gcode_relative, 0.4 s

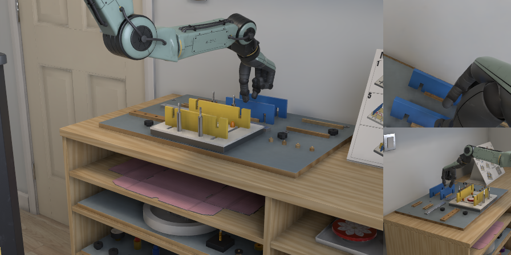R 751 26 94, 4 18 -98, 100 6 5, 10, tips 19 35 148, 21 77 150, 8 52 89, -13 48 79. Base. Camera -442 -1012 495, 64 70 -31, 74 -68 0

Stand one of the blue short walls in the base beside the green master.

G91 G1 X0.4 Y0.3 Z-16.5 A0.0 B0.0 C0.0 S10.4
